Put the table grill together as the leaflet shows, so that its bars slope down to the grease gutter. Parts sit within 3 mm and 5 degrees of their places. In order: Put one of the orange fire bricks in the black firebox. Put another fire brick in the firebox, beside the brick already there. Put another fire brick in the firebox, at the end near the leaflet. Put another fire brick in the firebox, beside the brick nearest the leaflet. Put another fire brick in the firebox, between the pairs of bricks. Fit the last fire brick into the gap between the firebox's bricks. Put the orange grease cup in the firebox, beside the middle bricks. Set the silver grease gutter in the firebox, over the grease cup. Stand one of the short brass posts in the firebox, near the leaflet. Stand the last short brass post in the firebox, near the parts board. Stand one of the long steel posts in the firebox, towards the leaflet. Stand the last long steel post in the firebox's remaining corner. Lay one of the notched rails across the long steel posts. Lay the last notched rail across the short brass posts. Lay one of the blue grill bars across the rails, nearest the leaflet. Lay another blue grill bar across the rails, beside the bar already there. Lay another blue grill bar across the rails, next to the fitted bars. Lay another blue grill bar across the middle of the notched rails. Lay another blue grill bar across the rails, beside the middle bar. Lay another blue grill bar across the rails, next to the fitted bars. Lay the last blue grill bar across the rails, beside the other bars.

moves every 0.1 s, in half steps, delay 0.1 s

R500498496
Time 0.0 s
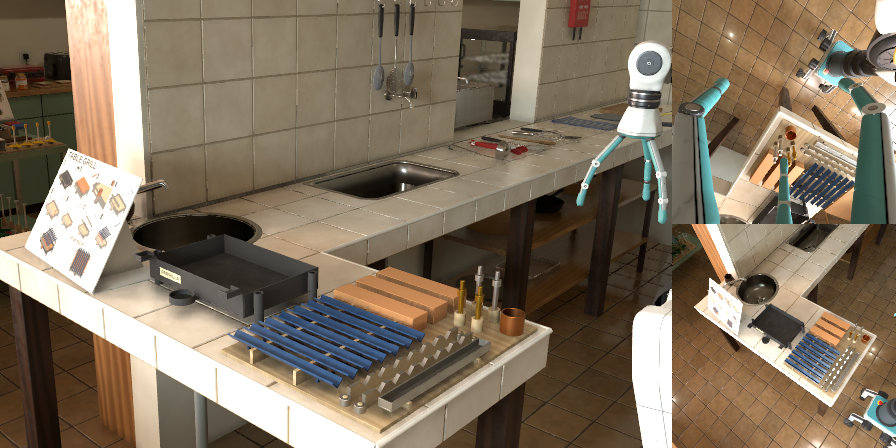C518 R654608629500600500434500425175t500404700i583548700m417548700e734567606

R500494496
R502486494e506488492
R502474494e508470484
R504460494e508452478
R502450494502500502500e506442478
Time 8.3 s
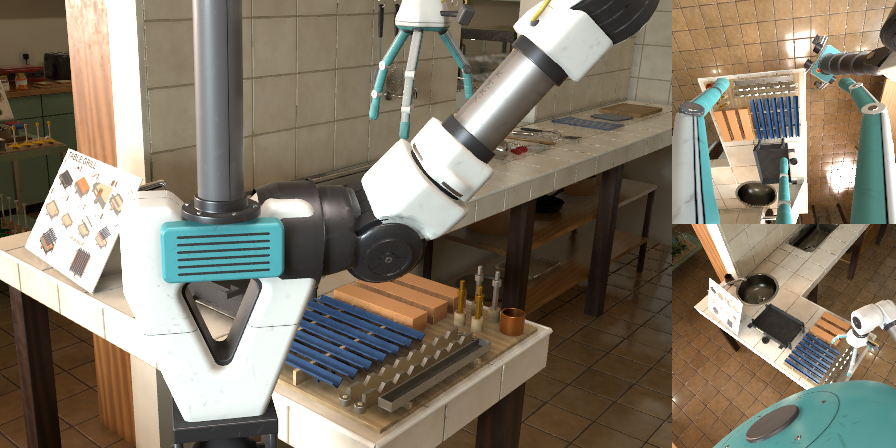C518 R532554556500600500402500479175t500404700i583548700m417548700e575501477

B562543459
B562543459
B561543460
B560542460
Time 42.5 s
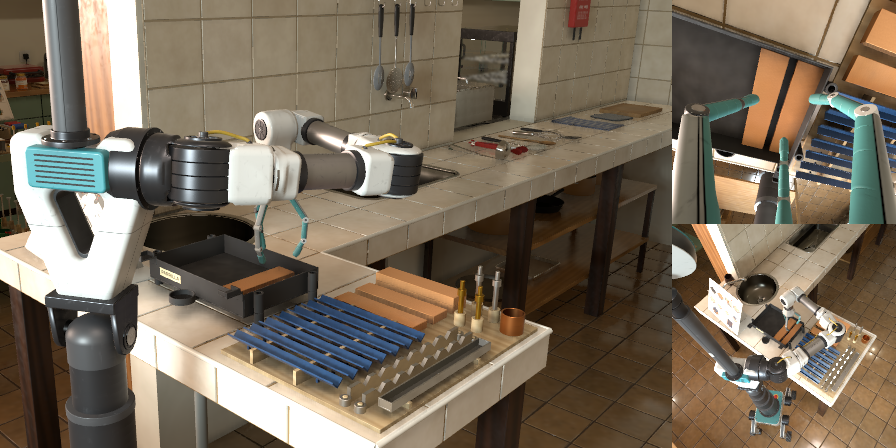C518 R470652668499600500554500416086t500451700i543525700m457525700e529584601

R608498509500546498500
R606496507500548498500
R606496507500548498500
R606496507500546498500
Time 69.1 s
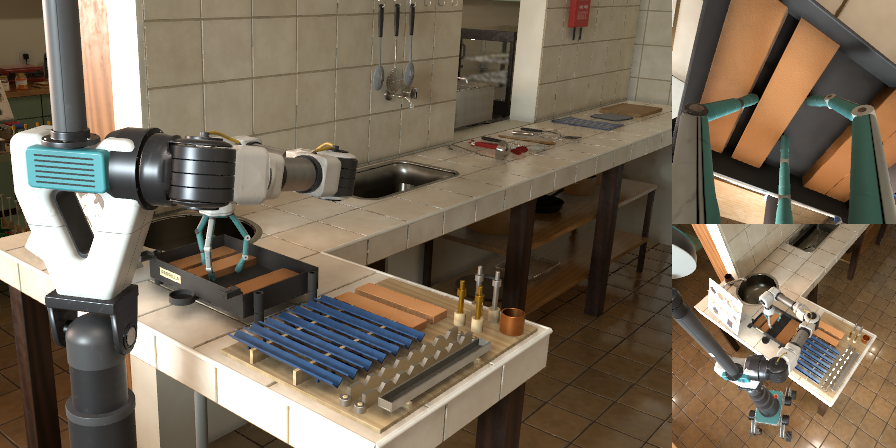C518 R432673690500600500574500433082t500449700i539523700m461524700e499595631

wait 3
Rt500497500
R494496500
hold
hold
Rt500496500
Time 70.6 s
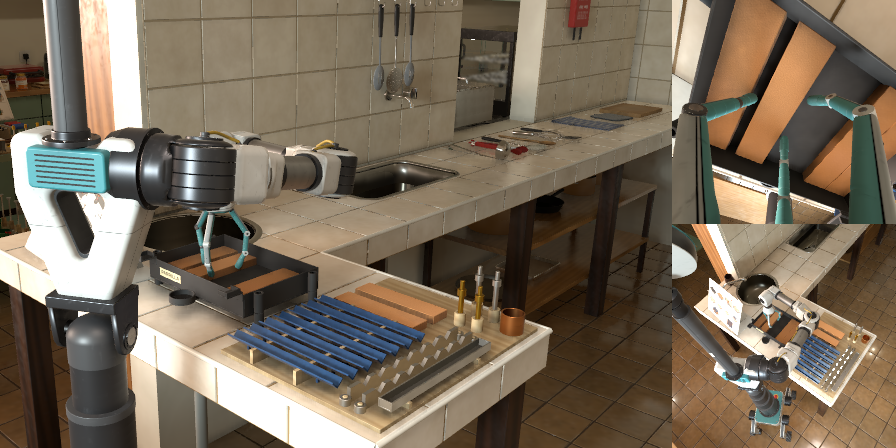C518 R432668690500600500573500431085t500446700i540524700m460524700e499593631

R554414483500530500500t500502500
R584444475500538500500t500504500m498501500
R608474469500542500500t500505500
R616488465498546500500t500504500e581492429
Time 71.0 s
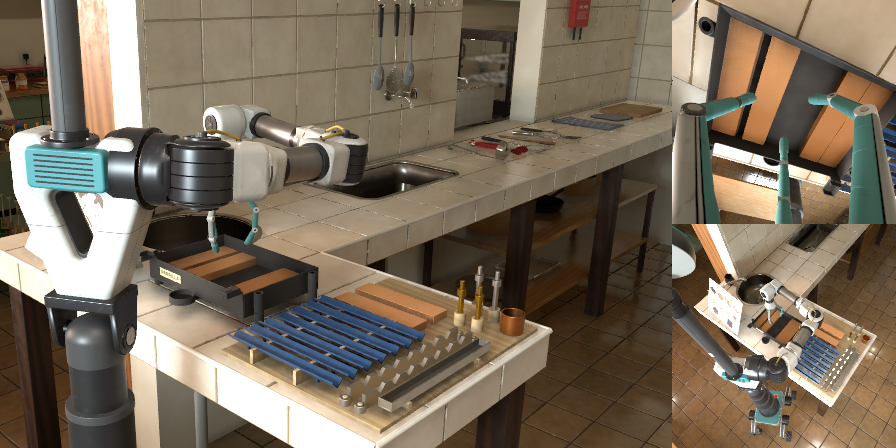C518 R440653688500600501561500421088t500447700i542524700m457524700e506586628

R618496465498546500500e577494425
R618498465498546500500e571492425
R616498465500544500500
R616498465500544500500
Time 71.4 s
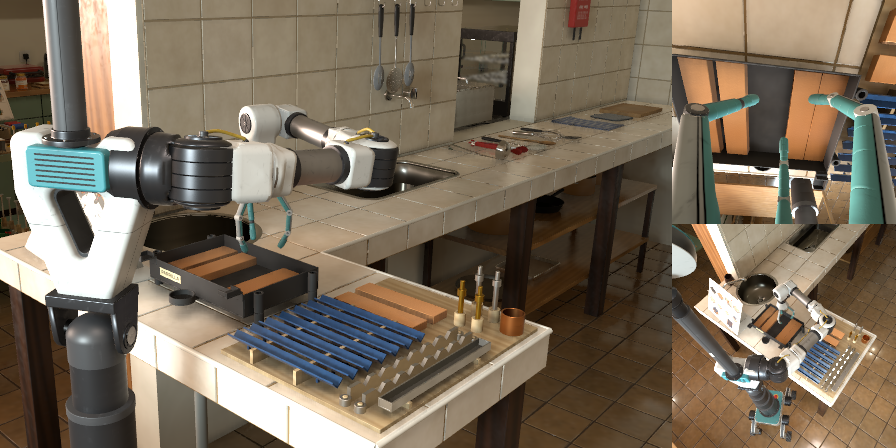C518 R461652682500600500537500407086t500451700i542524700m457524700e519585615

R616498467500546500500
R618498467500546498500
R618498467500546498500
R618498465498544498500
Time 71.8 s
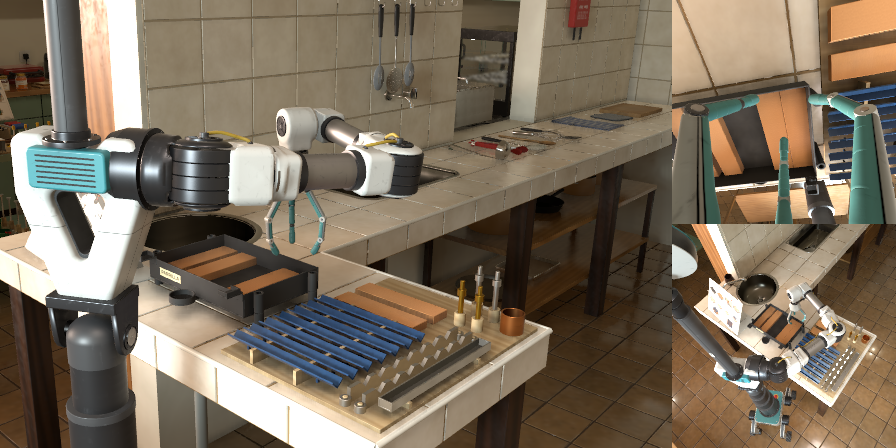C518 R482652676499600501511501401085t500451700i542524700m457524700e529584601

R618498465498546500500
R618496465500546500500
R618496465500546500500
R618496465500544498500
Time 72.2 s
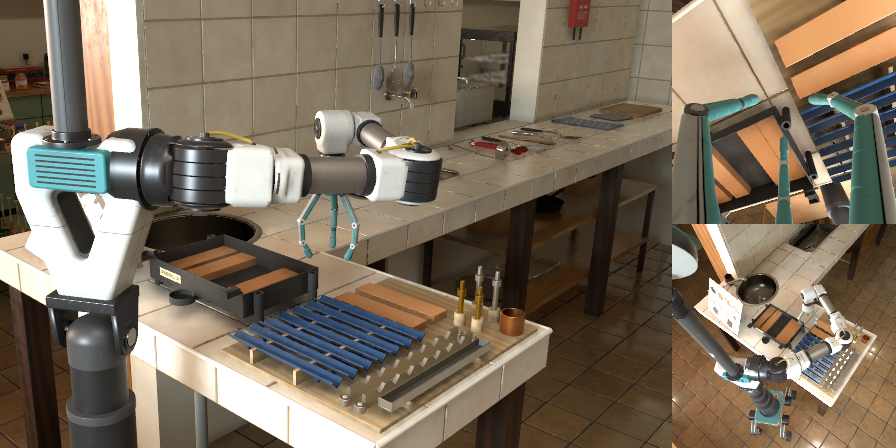C518 R503652670499600500483500401085t500451700i542524700m457524700e536584588

R618498465500544498500
R618500465500544498500
R614510467500546500500
R604524469500544500500
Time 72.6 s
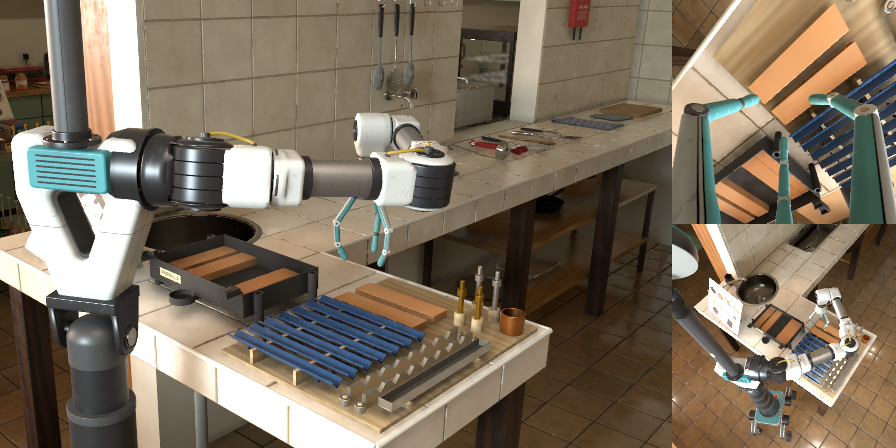C518 R524652664500600500457500410085t500451700i542524700m457524700e540583576

R576554477500540498500e506504470
R546578486500532498500
R518584494500520498500
R504570498
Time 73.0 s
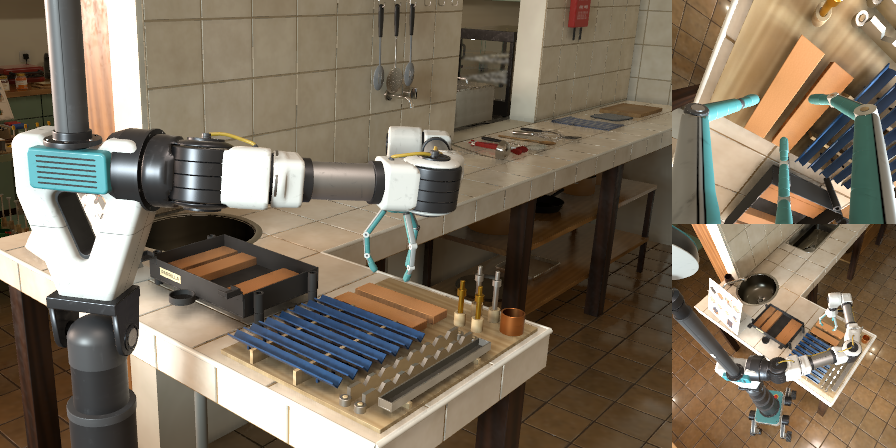C518 R539660660500600500437500423086t500451700i542524700m457524700e541583571

R498542498
hold
hold
hold
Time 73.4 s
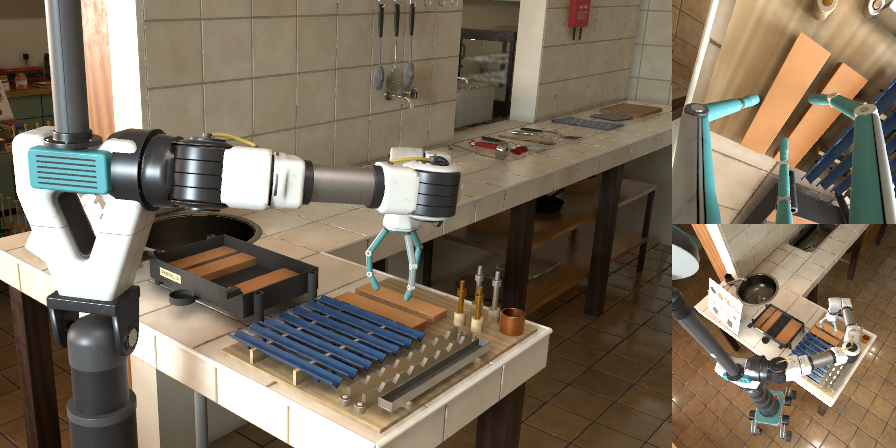C518 R540670660500600500433500425086t500451700i542524700m457524700e541586571

hold
R494516500500502500500
R492536500
R492548500
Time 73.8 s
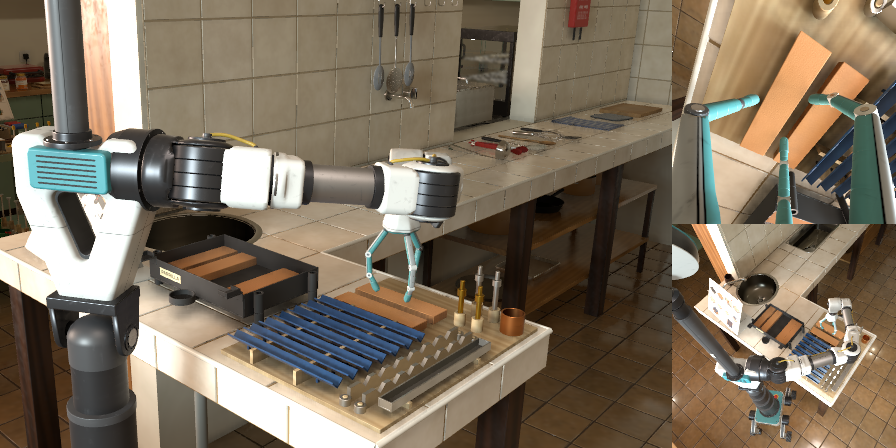C518 R540671660500600500433500426086t500451700i542524700m457524700e541586571

R494544498
R496528498
hold
hold
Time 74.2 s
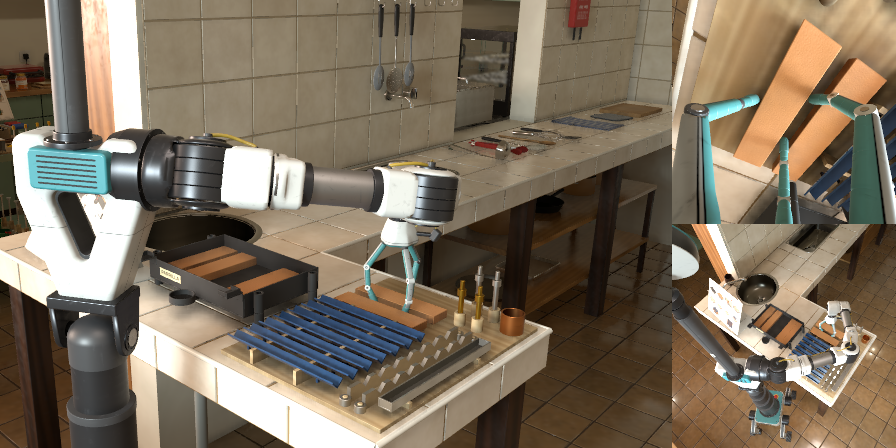C518 R540679660500600500433500426086t500451700i542524700m457524700e540588572

Rt500503500i498499500m502499500
R498496498t500508500i493496500m507496500
Rt500512500i490494500m510494500
Rt500500499i489494500m510494500
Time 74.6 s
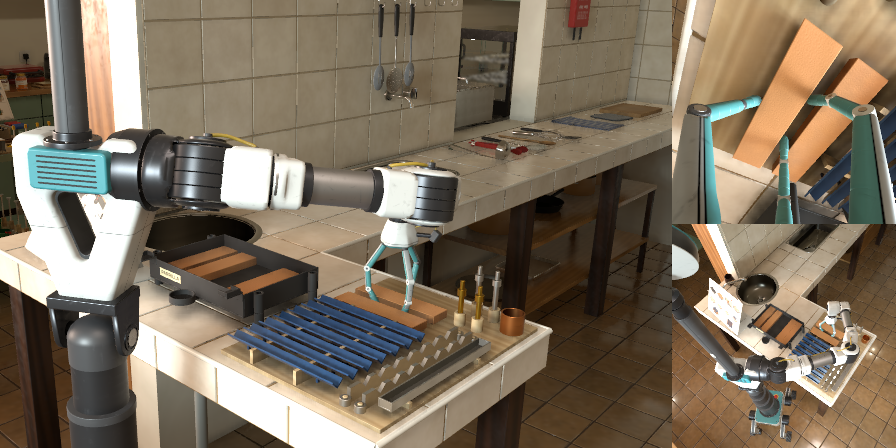C518 R540679660500600500433500426076t500455700i538522700m462522700e540589572

Rt500505499i496497499m504497499
Rt500514498i489492497m511492497
Rt500524495i482487494m519487494
Rt500524496i482486495m518486495
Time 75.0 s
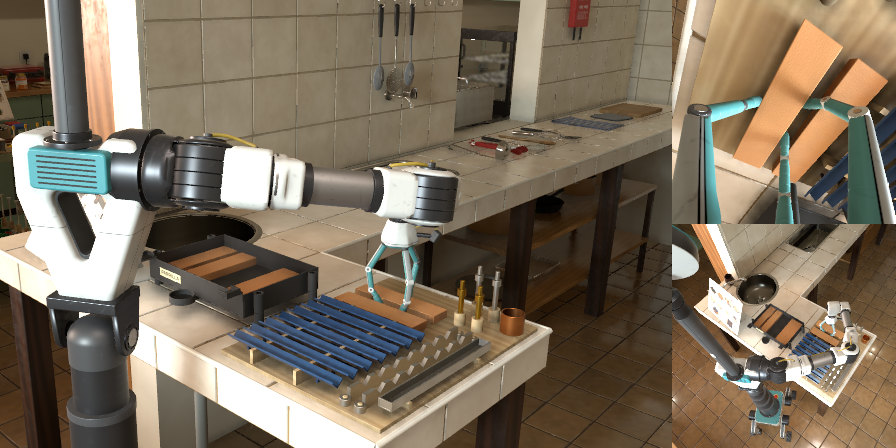C518 R540679660500600500433500426064t500456699i529520699m470520699e540589572

Rt500529494i484483495m516483495
Rt500526496i488481496m512481496
Ri490481496m510481496
Ri491480496m509480496
hold
Ri492480496m508480496
hold
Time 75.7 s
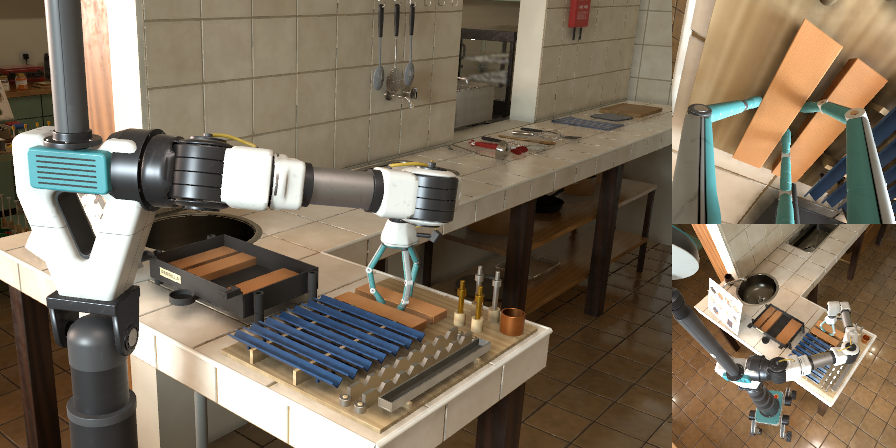C518 R540679660500600500433500426057t500456699i525518698m475518698e540589572

Rt500527495i493479496m507480496
R498490500t500526495i495480497m505480497
R498464500500494500500t500524496i498482498m502482498
R496430500502488500500t500523496i499483498m501483498
R486394500502480500500i500484498m500485498
R472374500500474500500t500522497i500485498
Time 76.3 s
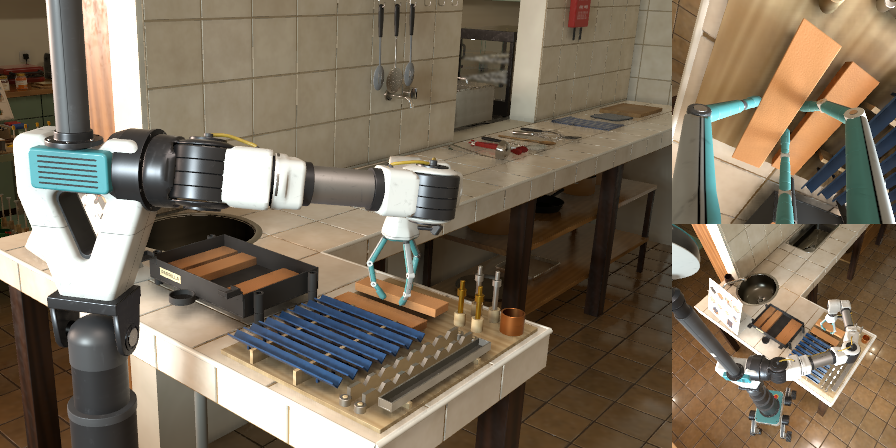C518 R540673660500600500436500423058t500455699i525517699m475517698e540587572

R448380506500466500500i500486498m500486498
R426400511500458498500
R404436515500454498500m499487498
R390462517500452500500t500522496i501487498
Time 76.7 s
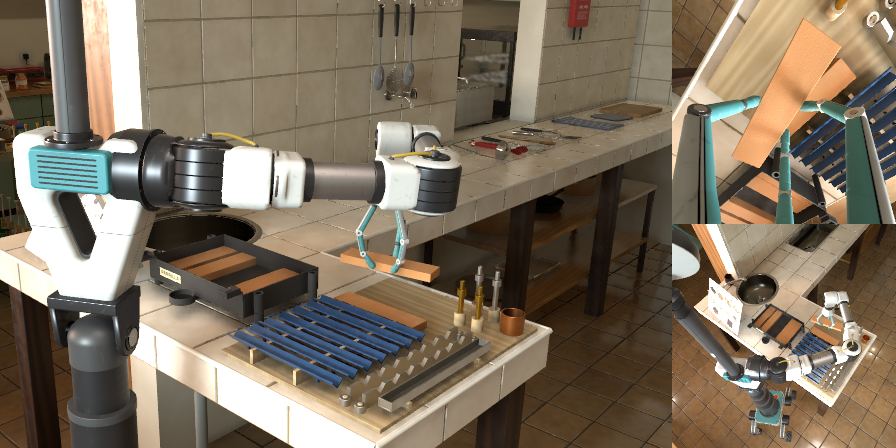C518 R531654662500600501454500411058t500455700i526517699m475517698e541583572

R382484517498452500500e488500546
R380490519500452500500t500521497e486498550
R380494519500454500500
R380494519500454500500
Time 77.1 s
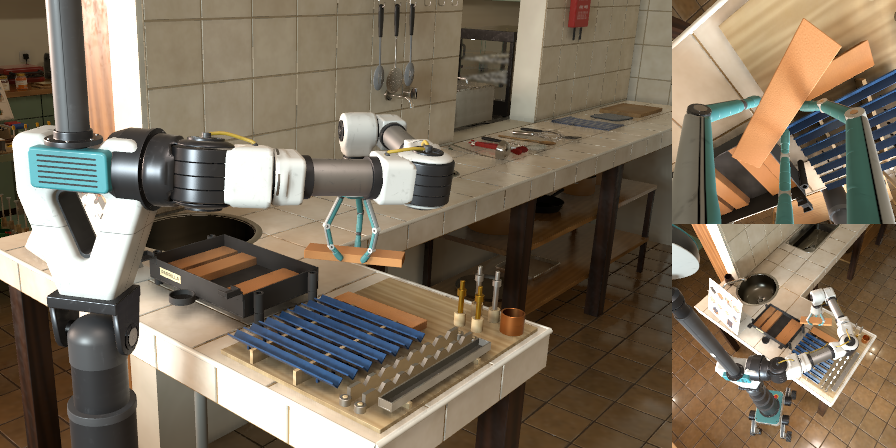C518 R511652665500600500481500402058t500455699i526517698m474517698e539582580

R382494517500454502500
R384494517500452500500
R388494517502452500500
R390494517502452500500
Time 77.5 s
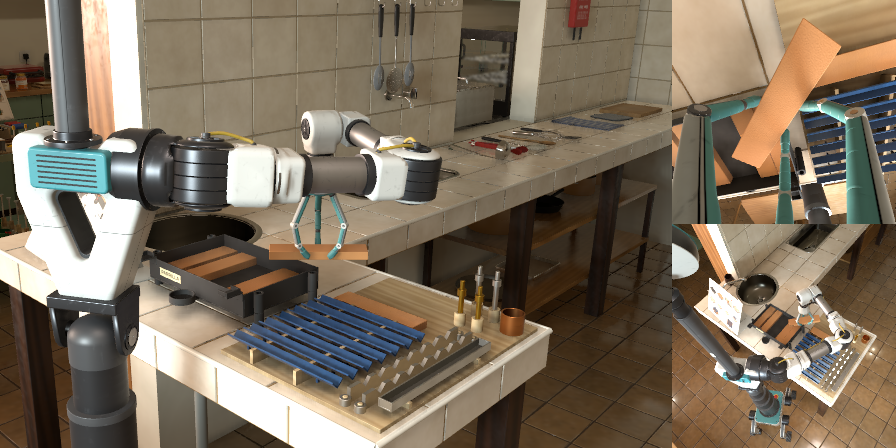C518 R491652669500600500509500400058t500455699i526517698m474517698e535583590

R390494515502454502500
R392494515500454502500
R394494515500454502500
R396494515500452500500
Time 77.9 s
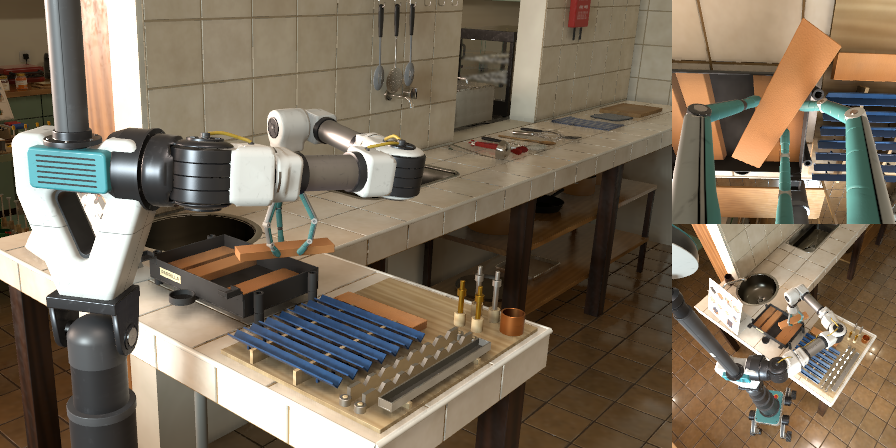C518 R473652672500600500537500407058t500455699i526517698m474517698e529585602

R396494515502452500500
R398496515502454500500e451500560
R406500513502458500500e453500554
R420506511500462500500e458504546
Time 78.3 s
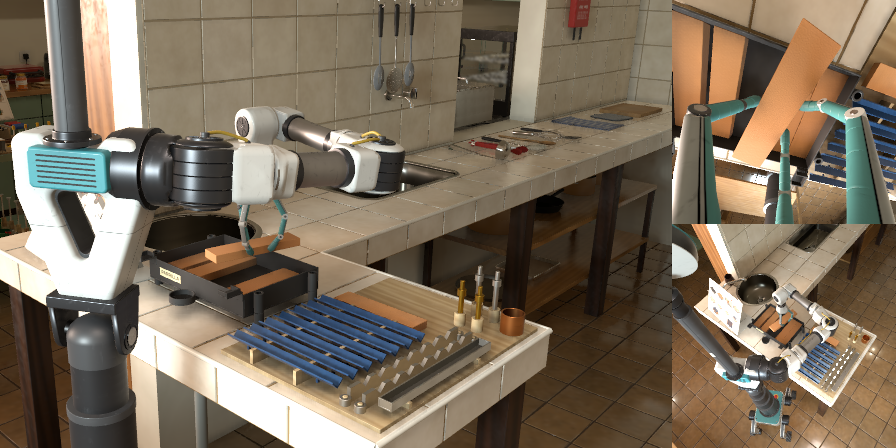C518 R455652675500600500562500421058t500455699i526517698m474517698e520586613

R446520507500472500500e472512528
R470530504502482502500e488516510
R488524500502492502500
R496510496
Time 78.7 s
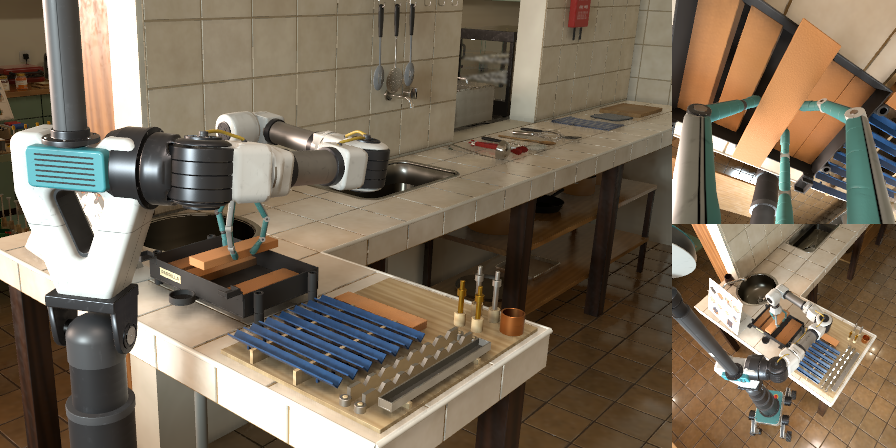C518 R446656677500600500573500432058t500455699i526517698m474517698e514587620

R498498496
hold
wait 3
R496500498
R494508498500498500500
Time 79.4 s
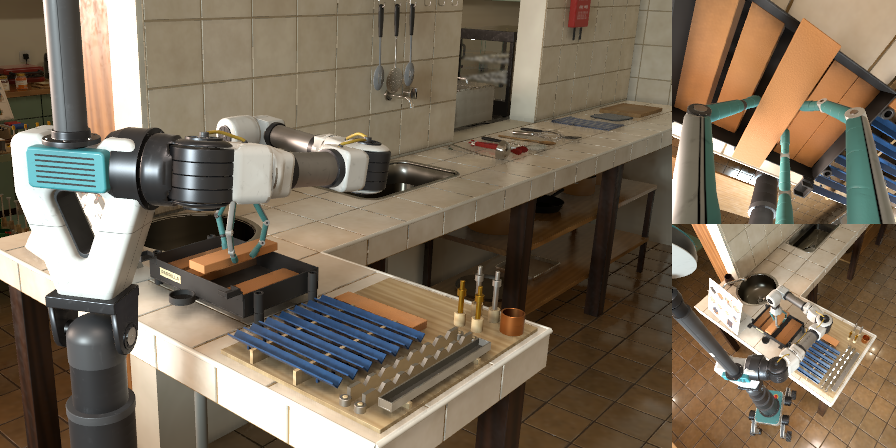C518 R446658677499600500574501433058t500455699i526517698m474517698e514588620

R494528498
R494544500
R496554498i490492497m510492497
R496552500
